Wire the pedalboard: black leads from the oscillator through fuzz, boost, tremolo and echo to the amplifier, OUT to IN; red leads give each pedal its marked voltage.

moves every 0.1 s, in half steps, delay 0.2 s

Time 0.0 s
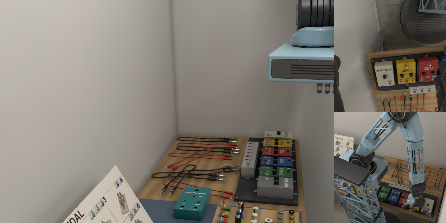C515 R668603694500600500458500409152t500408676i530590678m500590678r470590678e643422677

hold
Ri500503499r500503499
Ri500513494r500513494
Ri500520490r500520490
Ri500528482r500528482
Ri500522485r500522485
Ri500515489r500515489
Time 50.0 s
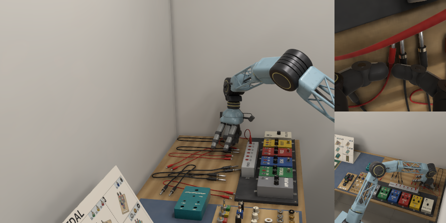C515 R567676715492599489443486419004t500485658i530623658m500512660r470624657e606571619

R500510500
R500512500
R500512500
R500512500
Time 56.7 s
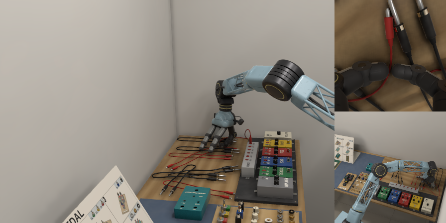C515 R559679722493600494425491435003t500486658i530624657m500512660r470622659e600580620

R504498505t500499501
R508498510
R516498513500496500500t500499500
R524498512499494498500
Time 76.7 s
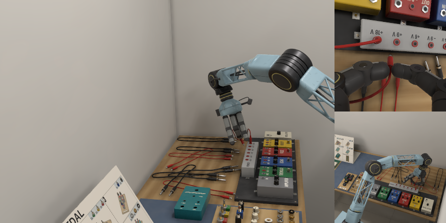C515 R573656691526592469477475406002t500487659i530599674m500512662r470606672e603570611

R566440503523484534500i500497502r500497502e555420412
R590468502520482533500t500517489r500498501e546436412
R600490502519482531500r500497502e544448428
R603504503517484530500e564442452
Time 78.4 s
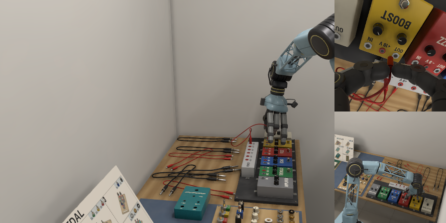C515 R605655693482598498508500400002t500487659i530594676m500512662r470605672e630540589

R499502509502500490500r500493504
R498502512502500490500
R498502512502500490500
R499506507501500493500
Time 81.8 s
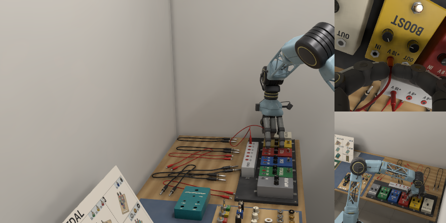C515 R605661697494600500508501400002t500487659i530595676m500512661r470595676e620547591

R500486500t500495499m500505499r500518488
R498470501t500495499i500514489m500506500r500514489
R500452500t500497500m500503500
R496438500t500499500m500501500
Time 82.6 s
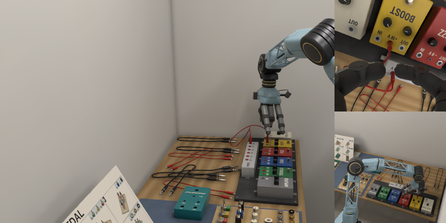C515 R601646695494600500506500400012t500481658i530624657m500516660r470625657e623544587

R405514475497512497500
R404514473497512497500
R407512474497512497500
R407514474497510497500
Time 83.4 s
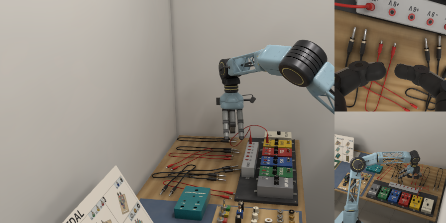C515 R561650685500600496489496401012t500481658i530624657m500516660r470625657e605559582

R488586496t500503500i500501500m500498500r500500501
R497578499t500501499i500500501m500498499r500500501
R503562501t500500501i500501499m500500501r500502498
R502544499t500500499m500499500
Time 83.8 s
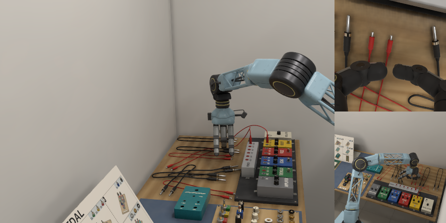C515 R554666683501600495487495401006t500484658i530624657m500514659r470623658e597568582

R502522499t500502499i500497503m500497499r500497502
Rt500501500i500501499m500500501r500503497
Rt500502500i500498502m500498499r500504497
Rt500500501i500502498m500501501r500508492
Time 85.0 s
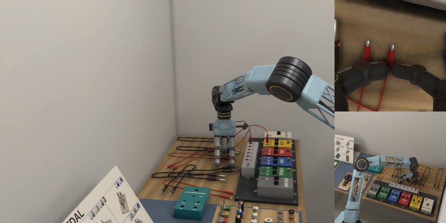C515 R555677682499600495487495401004t500485658i530622659m500513660r470625657e594572583

R500512500
R500500500
R502498499i500502498
Ri500503497
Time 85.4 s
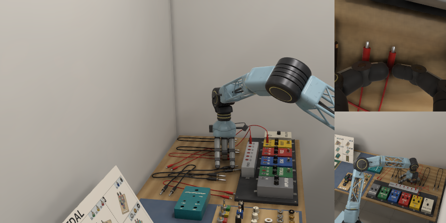C515 R555678683499600495487495401004t500485657i530623659m500513660r470625657e594572583

hold
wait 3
Rt500501500i500502498m500498500
Rt500505500m500495500
hold
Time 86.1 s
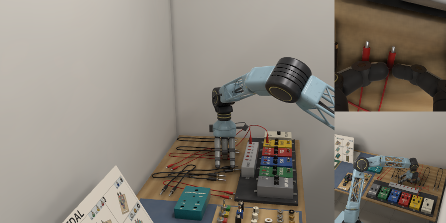C515 R555678682499600495487495401004t500485658i530622659m500513660r470625657e594572583

Rt500500499m500499499r500499501
Rt500501498i500501499m500495496r500495504
Rt500502497i500496503m500493495r500493506
Ri500492506m500494496r500493506
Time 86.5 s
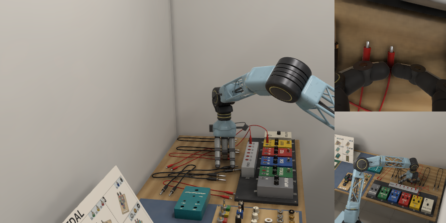C515 R555678683499600495487495401002t500487659i530621660m500512662r470625657e594572583

Rt500504498i500491507m500494497r500492506
R500502500i500493505r500492506
Ri500495503r500492506
R500502500i500497502r500492505
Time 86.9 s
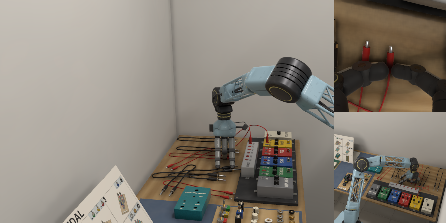C515 R555678682499600494486494401003t500485658i530614666m500511660r470617663e594572584

R500496500r500492505
R500488500r500492505
R500476500504500500500i500501499r500492505
R500468500r500492505
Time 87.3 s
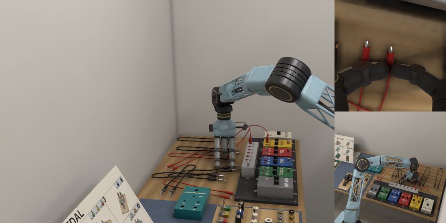C515 R555677682499600494486494401003t500486658i530607671m500512660r470608669e594572584

R500476500
hold
hold
Rr500500499
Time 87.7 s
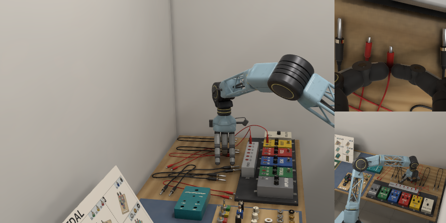C515 R555672682499600495486495401003t500486658i530603673m500512660r470599675e596570582

R500496500
R503476501
R505454502499500503500r500497501
R516440508495504515500
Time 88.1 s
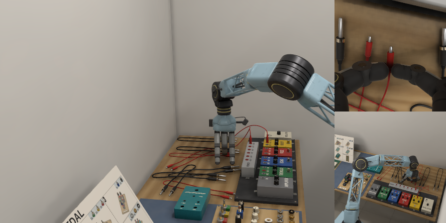C515 R555671682499600495487495401003t500486658i530603674m500512660r470598675e596570582

R528442516490510528500
R535460522488514540500
R535486522489516546500
R537502521489520548500
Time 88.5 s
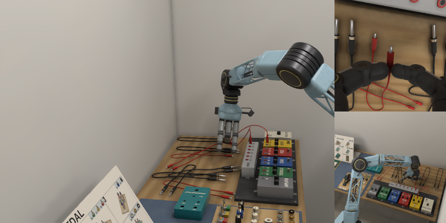C515 R559659685484598492483489402003t500486658i530603674m500512660r470595676e603561585

R541512520489520546500
R539528510492514534500
R535538501497508519500
R528526495
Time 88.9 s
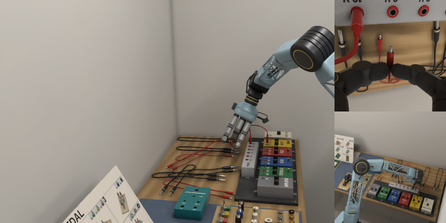C515 R566660689452587489476474407003t500486658i530603674m500512660r470595676e617550594

R524508494
R518498497
R511492500
R507490501
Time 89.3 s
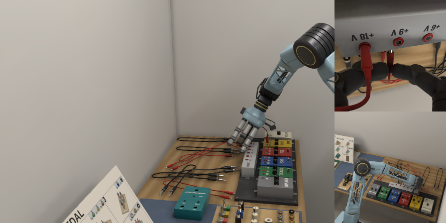C515 R572665688447584489475472407003t500486658i530603674m500512660r470595676e620548597

R509490501499500498500
R509490501497496488500
R507492501495494478500
R502496499490490465500
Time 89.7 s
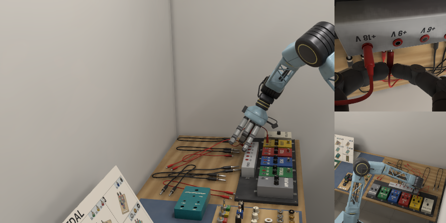C515 R574663688448585489475472407003t500486658i530603674m500512660r470595676e622547596

R499496498488488455500
R496498502486486452500
R496500502486486452500
R497502503486486452500
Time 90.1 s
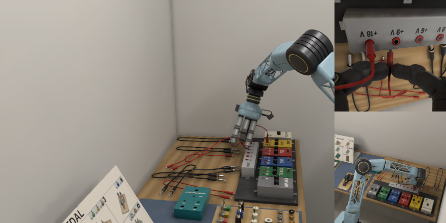C515 R575661688474594479475473407003t500486658i530603674m500512660r470595676e614553596

R496502502486486452500
R496502500486486452500
R496502500487486453500
R497502499492492471500
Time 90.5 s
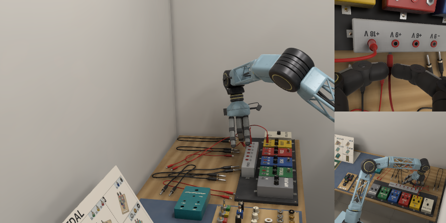C515 R575661688511594469475473407003t500486658i530603674m500512660r470595676e601568601

hold
hold
R500502500
hold
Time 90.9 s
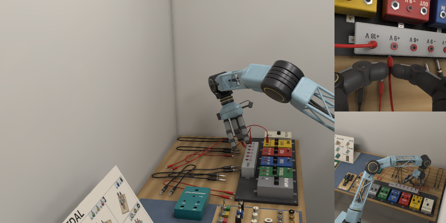C515 R575661688529590466475473407003t500486658i530603674m500512660r470595676e595578605

hold
Rt500508496i500508495m500488493r500504498
Rt500512493m500481488r500505498e512486508
Rt500515490m500477484r500503499e523476519
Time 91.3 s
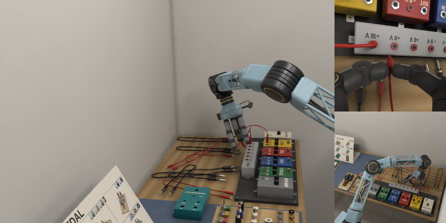C515 R575661688529589466475473407003t500486658i530603674m500512660r470595676e595578606

Rt500516490i500502498m500476484r500499500e526474522
R500500500500500500500i500499500r500497501e529472523
R500500500r500497501e538464530
Ri500495503r500498501e532470524
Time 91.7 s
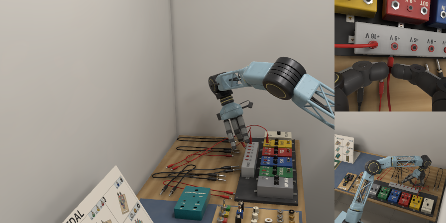C515 R575662688529589466475473407002t500486659i530609670m500511660r470598675e597576607

R492490501503500503500i500493504
R486472504508500508500e527466497
R486444497513502516500e545440477
R489416489521502524500i500496502m500476484e558416448
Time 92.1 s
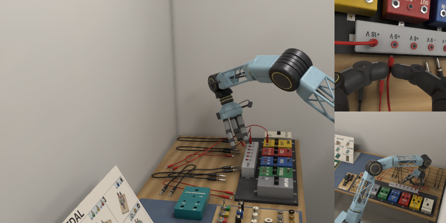C515 R574660688528590467475474407002t500486659i530603673m500511660r470595676e604569611

R495416472524502527500
R507442454522500528500
R514466444520500526500i500497501
R515476437518500523500
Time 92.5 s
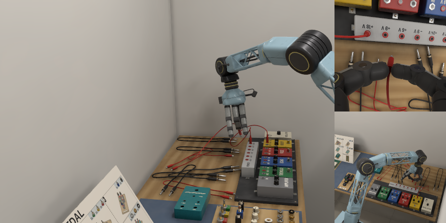C515 R571645685511598481478484404002t500486659i530599675m500511660r470595676e615553601

R517488432517498521500
R518498430517496521500i500498501
R521512435515498520500
R516538446511498515500e580464478
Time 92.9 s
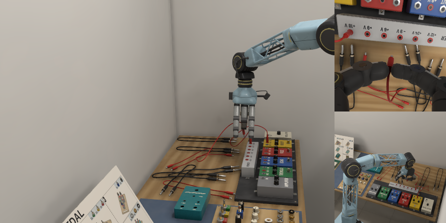C515 R575641671494600495481494402002t500486659i530596676m500511660r470595676e634536584

R511554463508498510500e545482494
R504552483
R500536494501500502500
R500518500
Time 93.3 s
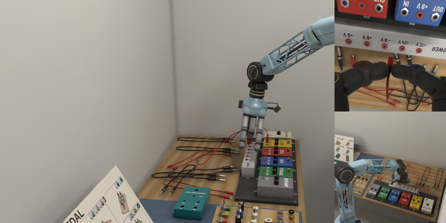C515 R578650661484599503482500402002t500486659i530595676m500511660r470595676e651528577

hold
hold
R498500501
hold
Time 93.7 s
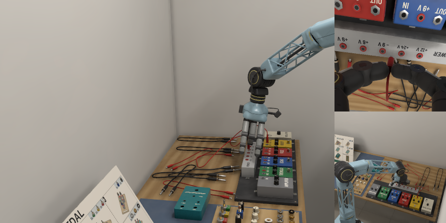C515 R578653660483599503482500402002t500486659i530595676m500511660r470595676e649529578

hold
hold
hold
hold
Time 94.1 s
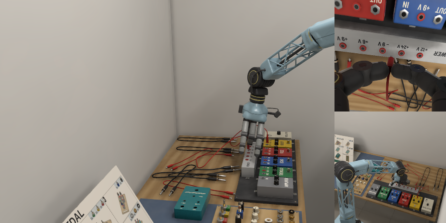C515 R577653660483599503482500402002t500486659i530595676m500511660r470595676e649529578

hold
hold
hold
hold
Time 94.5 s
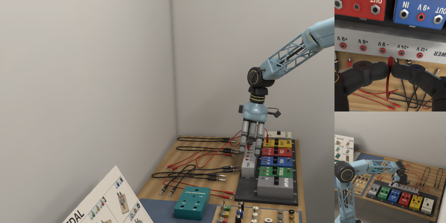C515 R577653660483599503482500402002t500486659i530595676m500511660r470595676e649529578

hold
hold
hold
hold
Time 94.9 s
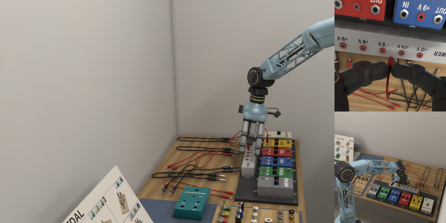C515 R577653660483599503482500402002t500486659i530595676m500511660r470595676e649529578

hold
hold
hold
hold
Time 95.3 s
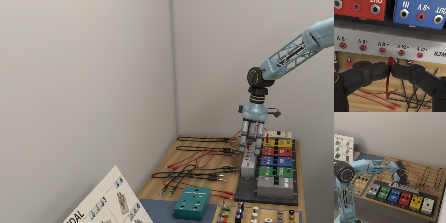C515 R577653660483599503482500402002t500486659i530595676m500511660r470595676e649529578

R501500502
R502502506501500497500
R503502507502500495500
R504502509503500492500
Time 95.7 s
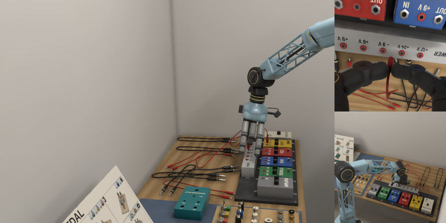C515 R577653661484599503482500402002t500486659i530595676m500511660r470595676e649529578

R504502509503500492500
R502504510503500492500e490504502
R502504510504500494500e493504505
R503506507503500497500e491504499
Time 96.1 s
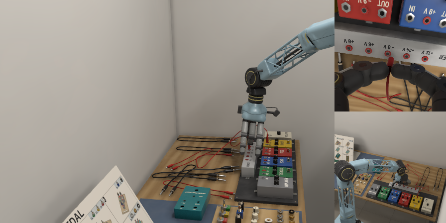C515 R578654663489599505482503402002t500486659i530595676m500511660r470595676e646530577

R501508502e487506495
R498510501
R496512500
R496510502
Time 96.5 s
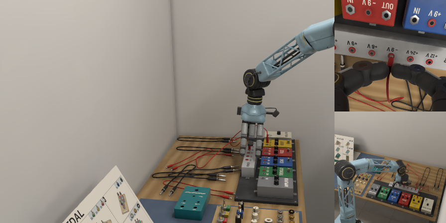C515 R579655664491599507482505402002t500486659i530595676m500511660r470595676e644531577

R498508501
R500510500
R501512497
R501516497
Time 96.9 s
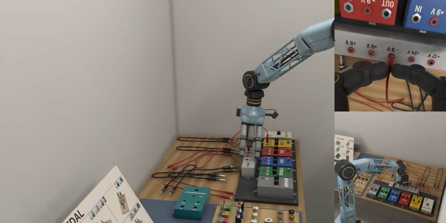C515 R578657664491599507482505402002t500486659i530595676m500511660r470595676e642532577

R500500500
R500496500
hold
hold
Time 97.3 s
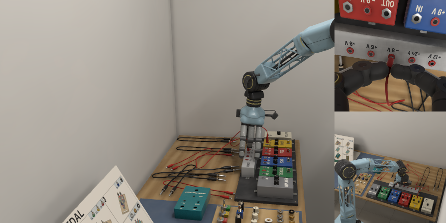C515 R578657664491599507482505402002t500485660i530595676m500510659r470595676e642532577

hold
hold
R500492500t500514491i500496501m500481489r500496502
R500486500t500511493i500495502m500486493r500493503
R500488506t500509494m500488494r500496502
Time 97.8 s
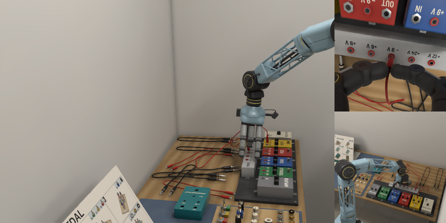C515 R578657664491599507482505402002t500485660i530595676m500510660r470595676e642532577

R502494510501500497500i500501500r500500499
R503496512i500502499r500503499
R504496509
hold
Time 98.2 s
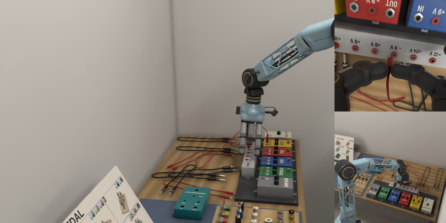C515 R578655666492599507482506402002t500485660i530591678m500511660r470591678e643532577

Ri500502499r500501499
R500500500
hold
hold
R500500496499500503500
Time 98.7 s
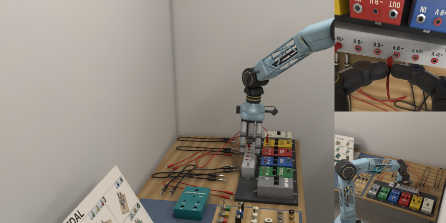C515 R579654667492599507482506402002t500485660i530594677m500511660r470593676e642532578

R501500491497500503500
R502500488495500504500
R500502489495500504500e503498497
R499504492497500503500
